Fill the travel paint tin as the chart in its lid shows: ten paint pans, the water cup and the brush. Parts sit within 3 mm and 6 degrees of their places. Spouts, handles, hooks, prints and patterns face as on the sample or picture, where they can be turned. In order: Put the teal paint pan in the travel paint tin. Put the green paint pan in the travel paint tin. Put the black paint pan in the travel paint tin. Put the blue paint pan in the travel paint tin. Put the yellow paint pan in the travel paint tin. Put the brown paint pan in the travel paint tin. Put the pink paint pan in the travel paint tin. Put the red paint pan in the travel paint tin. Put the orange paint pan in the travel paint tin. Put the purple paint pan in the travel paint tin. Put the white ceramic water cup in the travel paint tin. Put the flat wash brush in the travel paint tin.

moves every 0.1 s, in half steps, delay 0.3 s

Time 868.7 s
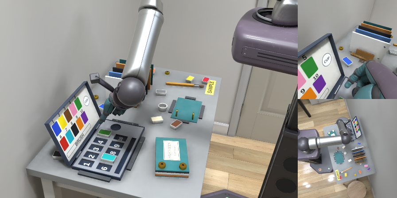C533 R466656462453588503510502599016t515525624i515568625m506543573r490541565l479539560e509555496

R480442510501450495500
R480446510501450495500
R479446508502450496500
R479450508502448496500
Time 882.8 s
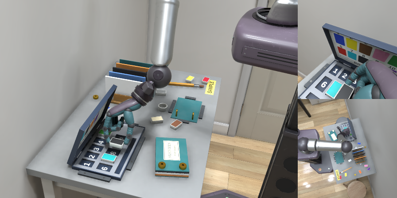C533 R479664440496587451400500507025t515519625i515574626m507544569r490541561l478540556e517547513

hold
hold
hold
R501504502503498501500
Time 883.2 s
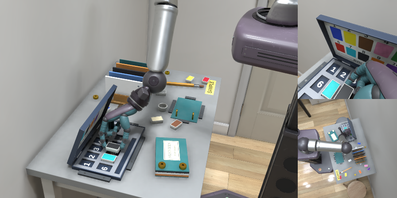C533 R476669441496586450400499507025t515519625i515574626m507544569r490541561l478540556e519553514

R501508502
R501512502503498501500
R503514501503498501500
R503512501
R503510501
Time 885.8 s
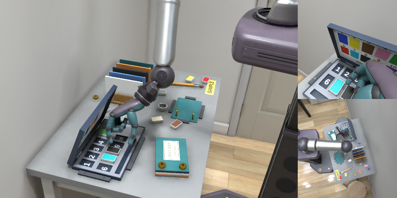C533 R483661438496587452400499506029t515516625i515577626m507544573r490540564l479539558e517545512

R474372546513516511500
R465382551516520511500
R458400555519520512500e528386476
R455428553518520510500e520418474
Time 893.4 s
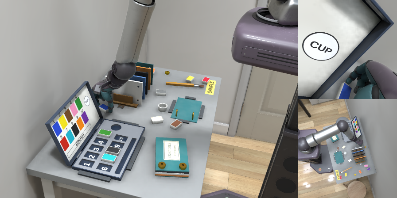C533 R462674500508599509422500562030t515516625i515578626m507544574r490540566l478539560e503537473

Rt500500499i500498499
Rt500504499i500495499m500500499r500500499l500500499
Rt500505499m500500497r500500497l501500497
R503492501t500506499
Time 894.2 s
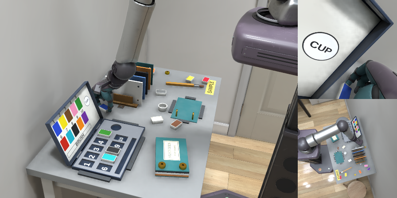C533 R462674500508599509422500562024t515520624i515573626m507544572r490540563l479539557e503537473

R519412473500496500500
R528414453498492501500
R537418434498488501500e523416484
R542430414498486501500
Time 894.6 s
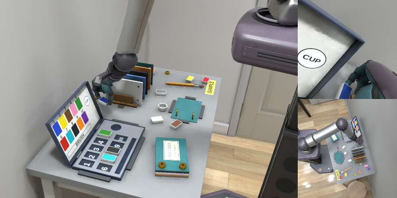C533 R463664499507599510421500562024t515520624i515573625m507544569r490541561l479540556e504529473

R541440401498484501500
R529454389498482501500
R516468383498482501500
R501484376500480500500
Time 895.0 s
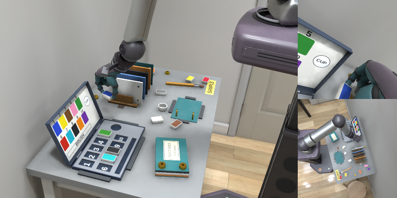C533 R468651488506599509418500557024t515520624i515573625m507544568r490541561l479540555e508515470

R488496370500480500500
R474508366502480499500
R468516368502480499500
R463526368502480499500
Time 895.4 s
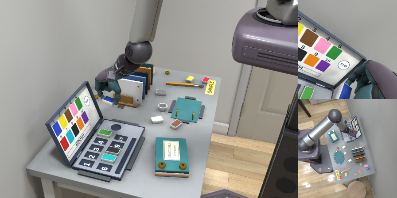C533 R470647469505599510412500548024t515520624i515573625m507544568r490541561l479540555e510509461

R463532371500480500500
R462540378500480500500
R467546389500482500500
R472554410500486500500
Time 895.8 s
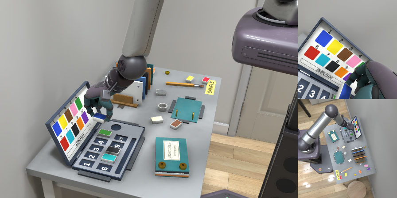C533 R464650448504599511408500538024t515520624i515573625m507544568r490541561l479540555e510512447

R481560432500490500500
R488562456
R495562475500496500500t501504500l500500499
R497552488
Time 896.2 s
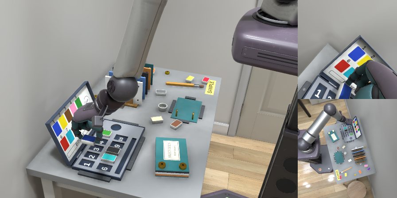C533 R459657431504599512404500529024t515520624i515573625m507544568r490541561l479540555e510521437

R500540496
R502524499
R503512501
hold
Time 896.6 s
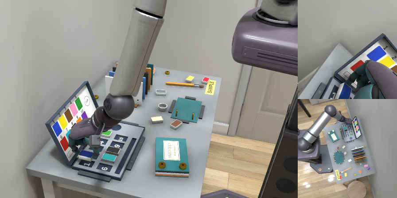C533 R457667426504599512404500527024t515519625i515573625m507544568r490541561l478540555e509532434

hold
hold
R503502501
R503506501499500498500
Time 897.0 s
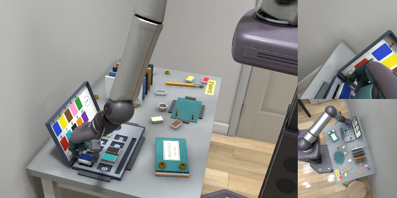C533 R457670426504599512404500527024t515519625i515573625m507544568r490541561l478540555e508535434

R502508499
R502510499
R503508501
R503508501
hold
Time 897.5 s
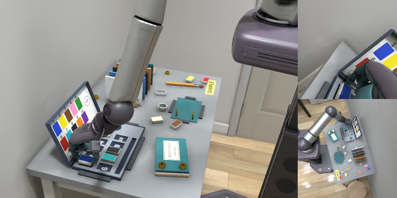C533 R457671426504599512404501527024t515519625i515573625m507544568r490541561l478540555e508536434

hold
hold
hold
Rt500503500i500498500
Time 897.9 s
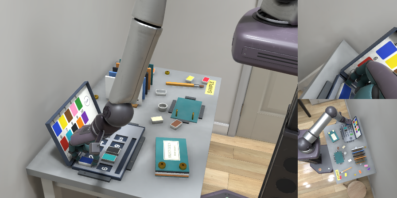C533 R457672426505599512404501527024t515519625i515573625m507544568r490541561l478540555e508538434

Rt499500500i500500501
Rt500498500i500502500
Rt500497500i500503500
hold
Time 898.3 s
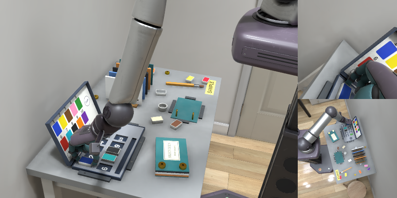C533 R457672426505599512404501527025t515519625i515573625m507544568r490541561l478540555e508538434

hold
hold
hold
R503492501
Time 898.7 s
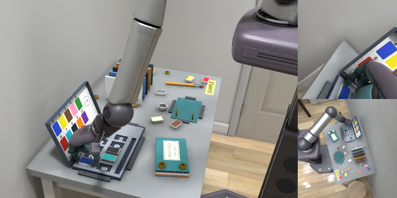C533 R457672426505599512404501527028t515516625i515575626m507544568r490541561l478540555e508538434

R503478501
R506464506i500501500m500500501r500500501l500500501
R512454516497504499500t500501500m500500503r500500502l500499502
R526452536496512500500m500500504r500499503l501499503
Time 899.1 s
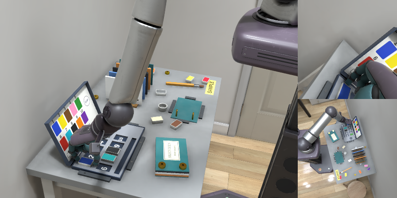C533 R457672426505599512404501527029t515516625i515576626m507544568r490541561l478540555e508538434

R544452558492522502500m500500504r500499503l501499503
R562454580490530503500r500500502
R574456598487538505500r500500502l500500502
R582460610487542505500m500500501
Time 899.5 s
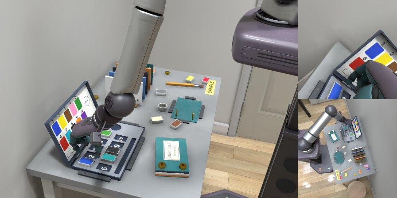C533 R459665429505599510405502530029t515517625i515577626m507544572r490540563l479539557e508531436

R586466617486544508500
R588470617487544510500
R590474619487546510500
R591478618487546510500
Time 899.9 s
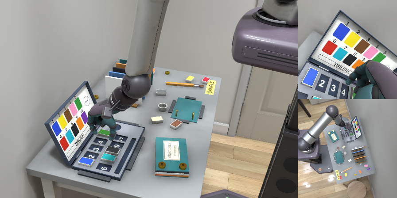C533 R470658444503600502413502549028t515517625i515577626m507544574r490540566l479539559e508521443

R590480619488546512500
R591484618490546511500
R591486618491546512500
R590488619491546512500
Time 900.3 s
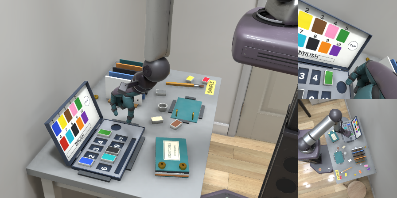C533 R484655462497600495427501569028t515517625i515577626m507544574r490540566l479539560e507516457

R590490619492546514500
R588494620492546514500
R588496620495544515500
R588498620495544515500
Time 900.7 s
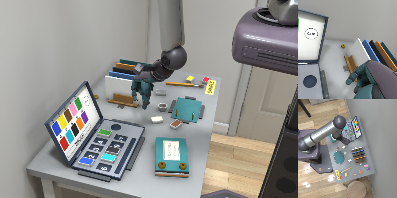C533 R497652481489599492447501585028t515517625i515577626m507544574r490540566l479539560e508516472

R588500620496544516500
R586504621496546516500
R586506621498546515500
R583508620499546517500
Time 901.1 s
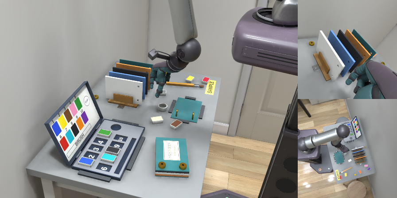C533 R510652500479597492469501595028t515517625i515577626m507544574r490540566l479539560e511518490

R582512619500546516500
R581514620500546516500
R581518620502544515500
R581520620502544515500
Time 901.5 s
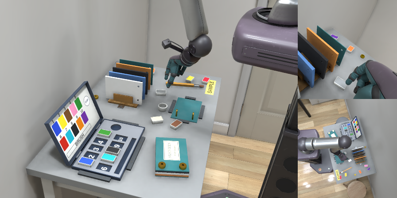C533 R523653520469595497494501600028t515517625i515577626m507544574r490540566l479539560e518522508

R581524620505544516500
R580528615505544516500
R576532613506544515500
R569536601504538511500
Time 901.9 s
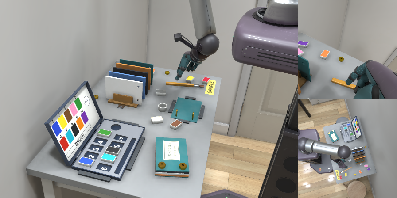C533 R536656539461592507519501598028t515517625i515577626m507544574r490540566l479539560e528527523

R556540583505532509500
R542542559504524507500
R525542534
R512534516
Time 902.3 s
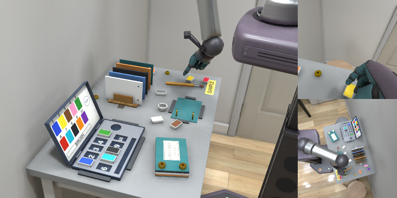C533 R547661558457588519541501591028t515517625i515577626m507544574r490540566l479539560e539532535

R506520506
R503508501
hold
hold
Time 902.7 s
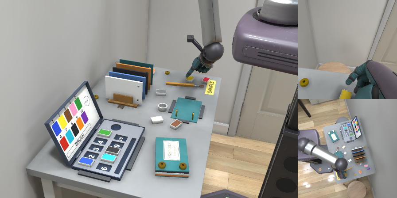C533 R551667564456587523548501588028t515517625i515577626m507544574r490540566l479539560e544539538

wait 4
R498500497
hold
hold
hold
R502498499
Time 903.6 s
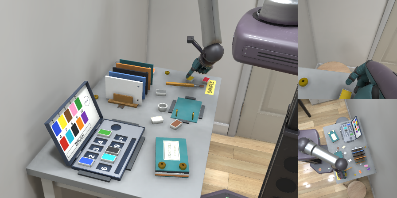C533 R551668564456587524548500588028t515517625i515577626m507544574r490540566l479539560e544540539

hold
Rt500496500i500504500
R503506498500502500500
R505512497
R507522496503502501500
R506524499
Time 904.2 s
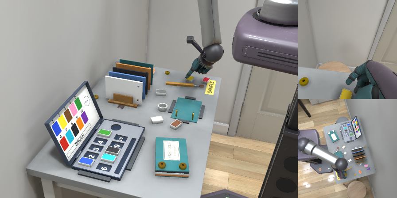C533 R551668564456587524548500588031t515515625i515578626m507544574r490540566l479539560e544541539

R504524500
R503520498
R502514499
hold
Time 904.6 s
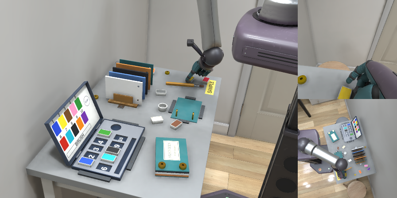C533 R552671564456587525549500587034t515513625i515580626m507544574r490540566l479539560e544544539

hold
hold
hold
Rt500506500i500495500
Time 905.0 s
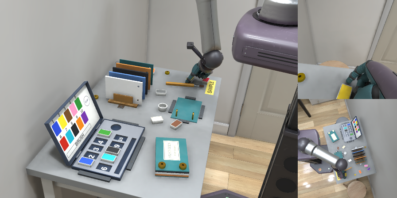C533 R552674564456586525549499587034t515513625i515580626m507544574r490540566l479539560e544547539

hold
Rt500506500i500495500
Rt500505500i500494500
Rt500505500i500494500
Rt500500499i500498500
Rt500504499i501495499m500500499r500500499l500500499
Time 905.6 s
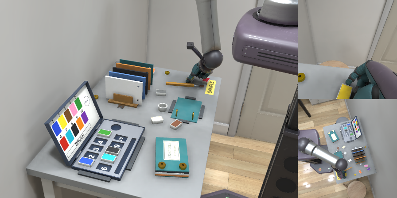C533 R552674564456586525549499587027t515518625i515576626m507544574r490540566l479539560e544547539

Rm500500497r500500497l501500498
R501492497t500506499i500495499l501500497
R501478497m500500497r500500497
R498464492500498500500m500500497r500501498l500501498
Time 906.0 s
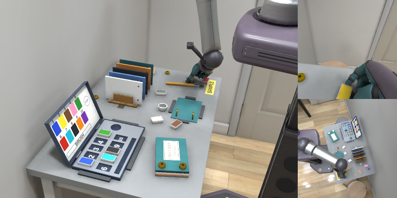C533 R552674564456586525549499587025t515519624i515573626m507544574r490540566l479539559e544547539

R490454483500494500500r500501498
R477448462499486498500
R460444440499478498500
R444446417499468498500
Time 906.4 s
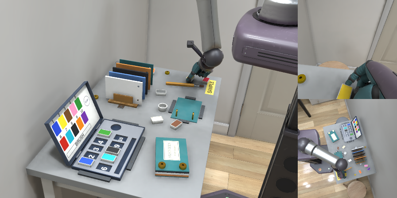C533 R552671564456586525549499587024t515520624i515573625m507544570r490540562l479539556e544544539

R433450400499462498500
R427456390499458498500
R422460386499456498500
R424466385499456498500
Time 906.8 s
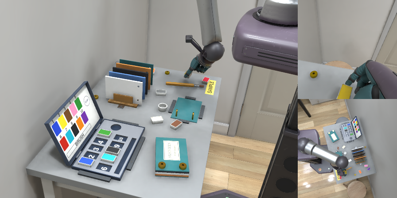C533 R546663556455587520540500592024t515520624i515573625m507544569r490541561l479540556e540537536

R423468383500456500500
R425472382500454500500
R424476380500454500500
R424480380500452500500
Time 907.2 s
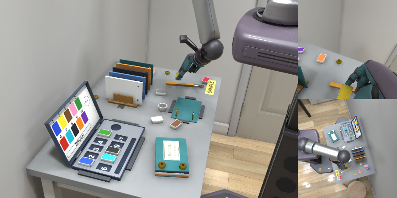C533 R534657538453588509517500598024t515520624i514573625m507544569r490541561l479540556e531533528

R422482381500452500500
R422486381498452501500e449486423
R420488382498452501500
R420492382498452501500
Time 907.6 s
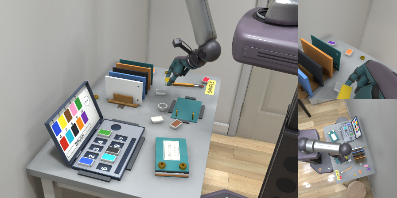C533 R522653518453588497492500600024t515520624i514573625m507544569r490541561l479540556e522531518

R419494383499452503500
R417498384499450503500
R415500385499450503500
R414504386498450501500
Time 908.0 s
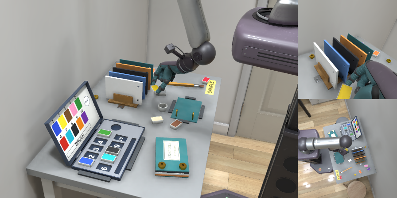C533 R509651499455588484466500594024t515520624i514573625m507544569r490541561l479540556e514528505

R412506387498450501500
R412510387498450501500
R410514388499450503500
R411518390498450501500
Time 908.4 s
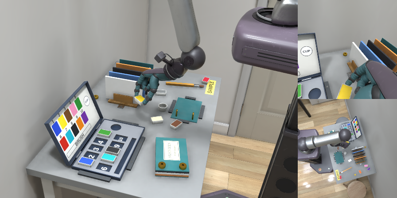C533 R495651480461588472442500581024t515520624i514573625m507544569r490541561l479540556e510526494

R410522393498450501500
R410526393498450501500
R411530394497452502500
R419538404498456501500
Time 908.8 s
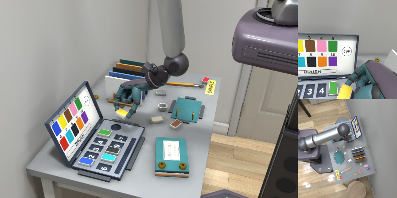C533 R481653461469587462422500563024t515520624i514573625m507544569r490541561l479540556e507526485

R433542419498464501500e488546468
R452546443498474501500
R471548464498484501500
R485544483
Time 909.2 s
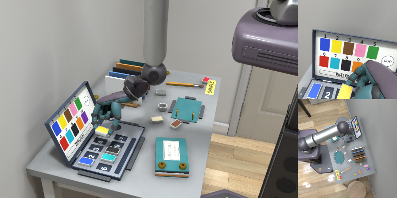C533 R466658444480587454408500539024t515520624i514573625m507544569r490541561l479540556e505530478

R496536493
R501524497501498502500
hold
R503504501
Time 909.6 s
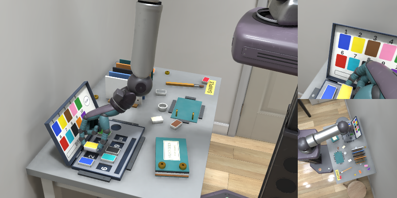C533 R460666436486586452404500528024t515520624i514573625m507544569r490541561l479540556e503538475

hold
hold
hold
hold
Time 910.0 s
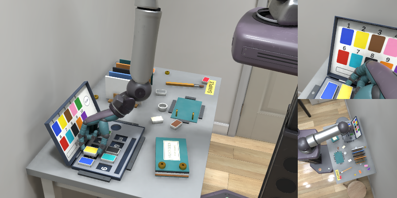C533 R460669436486587452404500527024t515520624i514573625m507544569r490541561l479540556e503541475

R502496503
hold
hold
R504498502
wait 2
R503504501
R502508499499502503500
R502512499
R502512499
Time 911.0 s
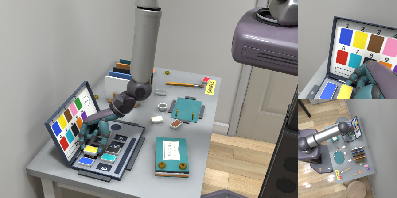C533 R460669436486587452404500527024t515520624i514573625m507544569r490541561l479540556e503541475

R503512501
R503508501
R503504501
hold
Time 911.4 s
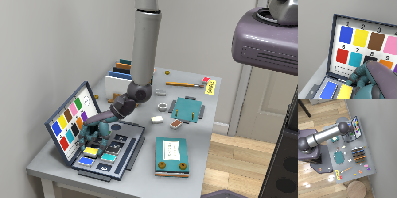C533 R460671436485586452404499528024t515520624i514573625m507544569r490541561l479540556e503543475

hold
hold
Rt500502500i501497500
Rt500499500i500499500
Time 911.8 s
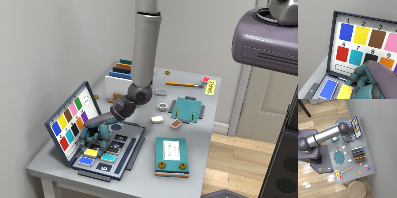C533 R460672436485586452404499528024t515520624i514573625m507544569r490541561l479540556e503545475

Rt500498500i500502500
Rt500497500i500503500
Rt500498500
Rt500499500i500502500
R503492501
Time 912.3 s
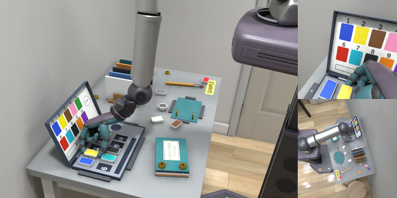C533 R460672436485586452404499528026t515518624i515574626m507544569r490541561l479540556e503545475

R503480501
R507466503503500501500
R511454507504502500500m500500502r500500502l500500501
R527450514512504497500m500500504l500500502
R546448526518508494500r500499503
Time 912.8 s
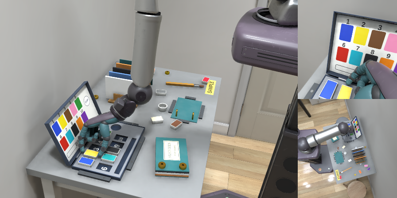C533 R460671436485586452404499528028t515517624i515577626m507544569r490541561l479540556e503544475

R568454536527512491500m500500503r500500502l500500502
R586460547534514487500r500500502
R597466554540516485500r500500502
R602472558543518482500l500499501
